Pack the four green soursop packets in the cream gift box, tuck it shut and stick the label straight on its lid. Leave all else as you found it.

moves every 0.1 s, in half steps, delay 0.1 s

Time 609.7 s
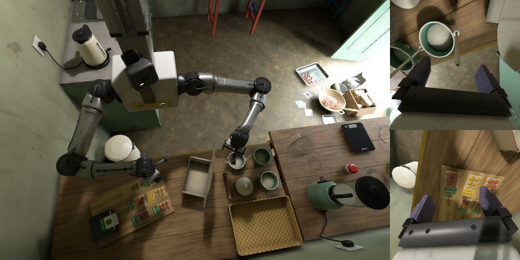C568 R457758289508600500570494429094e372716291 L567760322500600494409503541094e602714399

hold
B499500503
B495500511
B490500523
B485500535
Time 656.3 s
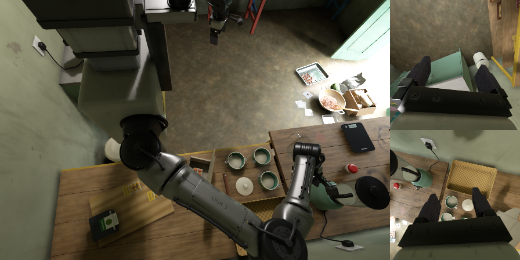C568 R616679262533577445415500448067e551618227 L540677453506600500456503410094e464631490

R525584493507480457497 L509542410466516507491
R525592493502474450500 L508552391459520509500
R527574500498468449500 L510548395459520509486
R521562500491462451500 L508546396459522506500
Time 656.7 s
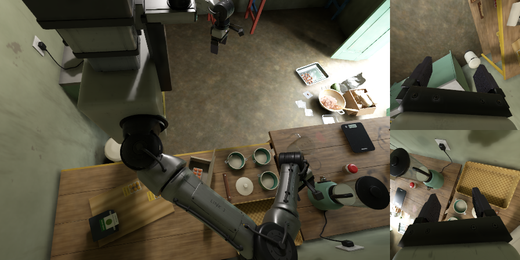C568 R620693261557567452424521438067e549627224 L541685438501598480448483416085e470643488

R510554495482458454500 L505548394459522503494
R495552490474456460500e484544491 L505548394458522502500
R481554485472454466497e477544484 L505546396459520500493
R464564480471452473500e459554471 L503546399462520497500
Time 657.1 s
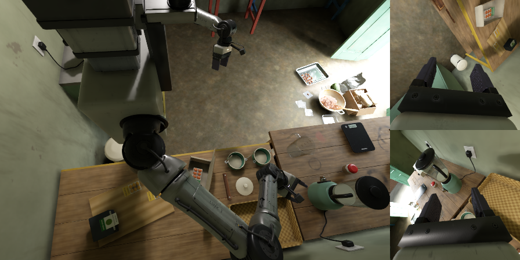C568 R623705260587537468455532416064e546637222 L543695415492587451436458436073e478660481

R447574478471450481500e449556464 L498548398463522493492
R437576480473450488500e440554462 L498548398464522489500
R431576480477448493500e445544466 L498548398467520486491
R424576482481448494500e448534471 L494548400470520483500
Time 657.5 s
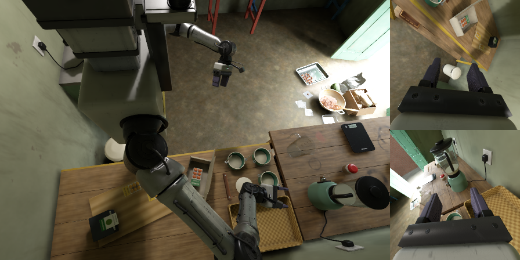C568 R612720256598519497493517402061e536649215 L543705392485570431425446461058e482677470

R420572484484448496500e454530477 L493546401472520480491
R414568484489448498500e457528479 L493546401478520477500
R413564483491446498500e460528485 L494548403483518474500
R409560484493444499500e466528490 L493546401487518472500
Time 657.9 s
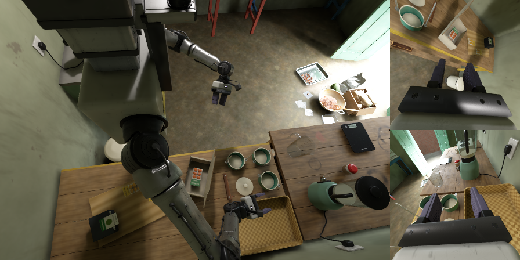C568 R595736252593518532532505405061e525656210 L542716370483557420413452485040e484691456

R405556486494444497500e473526497 L494546403492520471500
R402552486496444499500e479530502 L496546401493520469500
R397546485499442499500e479532505 L497544402494518471500
R394540482499440499500e483534509 L497546402496518472500
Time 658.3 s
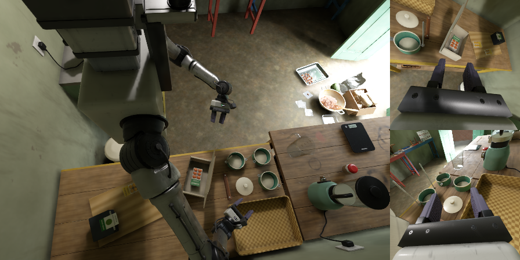C568 R577747248576518563564501423061e519662209 L541725351483555418405469500040e487701440

R392536482501438499500e485536513 L499544401499518472500
R392530482503438500500e489538517 L499542401499518472500
R394526482503442500500e494536522 L500540408499518475500
R434516489501464499500 L500526443499512486500
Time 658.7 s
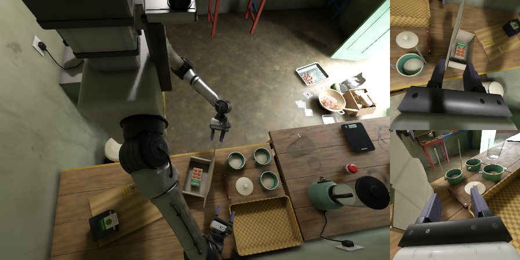C568 R551757244536518592593500464061e515669211 L540736326483556419402493516040e492706423

R480506498
L502500504
R503498503500500500500
R501498499
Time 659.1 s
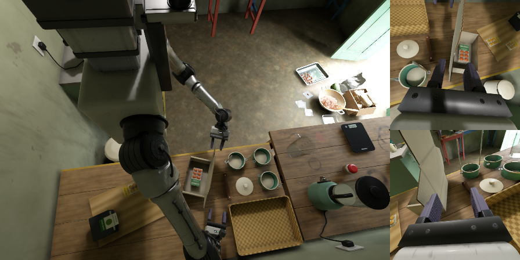C568 R542759242521517596598500479061e515673213 L540739319482557420402500522040e495707417

hold
hold
hold
hold
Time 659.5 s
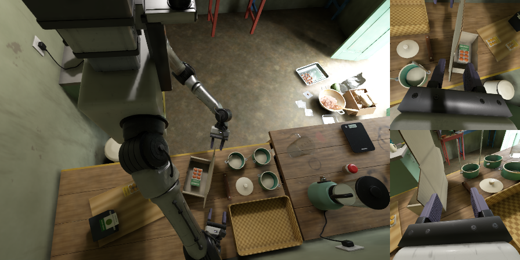C568 R542759242521517596598500479061e515672213 L540739319482557420402499521040e495707417

hold
R501500501
R500500503
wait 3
R496500507 L496514480500500500497
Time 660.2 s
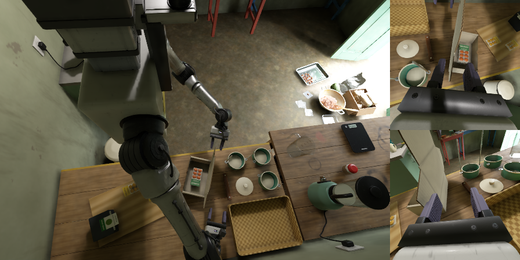C568 R542759242521517596598500479061e515672213 L540739319482557420402499521040e494707417

R491502513 L491530459
R488502516 L489536450
R488502516 L491536451501500499493
R489502517 L492534455
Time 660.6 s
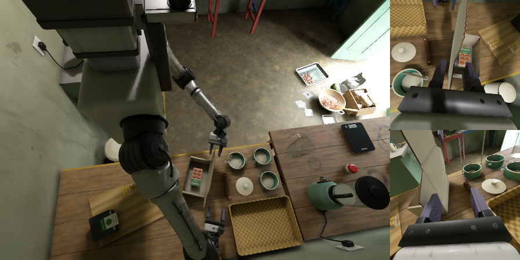C568 R540759245521517596598500479061e515672213 L539745311482557420402499521033e495708411

R489502515 L491532457500500500470
L493522472
R497500503 L498508490
hold
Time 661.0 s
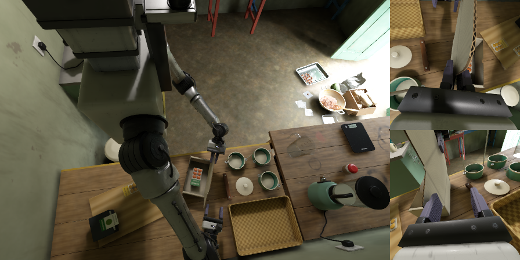C568 R539759247521517596598500479061e515671212 L537751303482557420402499522008e495709403

hold
hold
R499500501
R483500509
R467500518
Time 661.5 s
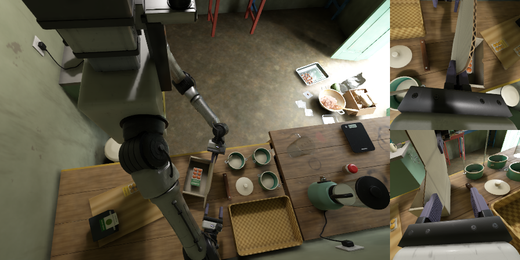C568 R538759248521517596598500479061e515671212 L538751303482557420402500522003e495709402

R460500523
R462500527
R468500535
R473500541
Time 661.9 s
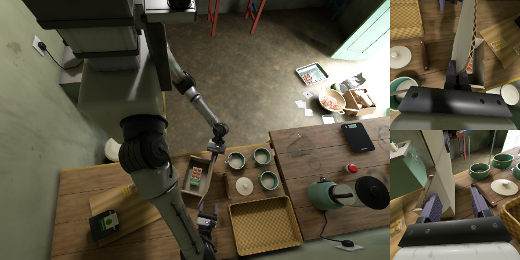C568 R531759252521517596598500479061e513670210 L537751304481557420403500523003e495709403

R481500545
R486500547
R495500547
R506500546500500500493
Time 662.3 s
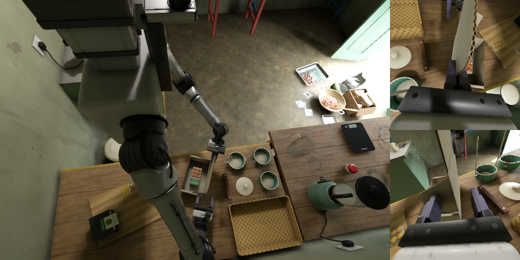C568 R526759261521517596598500479061e512670210 L537751304481557420403500523003e495709403

R517500543
R524500536500500500460
R518500522500500500460
R509500508500500500460
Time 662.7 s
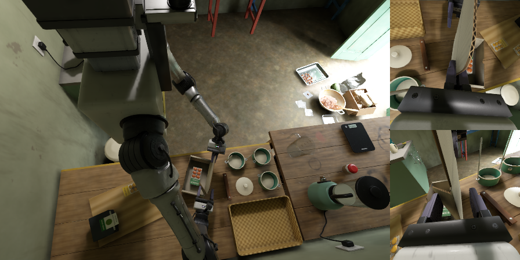C568 R529759270521517596598500479052e514671212 L538751304482557420402499522003e495709403

R501502501500502500463
hold
hold
hold
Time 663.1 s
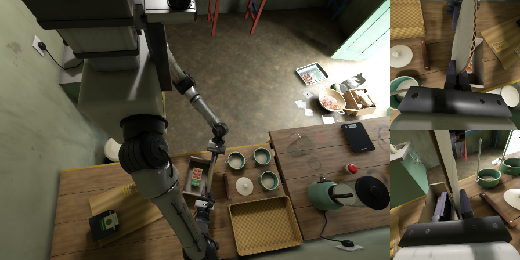C568 R530759271521517596598500479018e515671212 L538751303483557420402500521003e495709402

L500500500
hold
hold
R500500500500500500497
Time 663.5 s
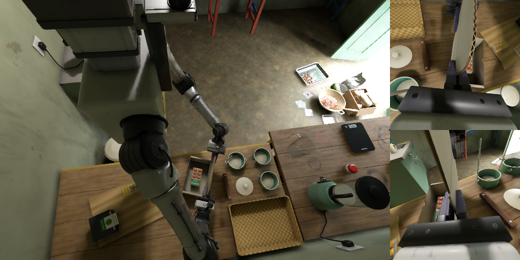C568 R530759271521517596598500479008e515671212 L538751303482557420402500522003e495709402

hold
hold
L500500500500500500515
hold
hold
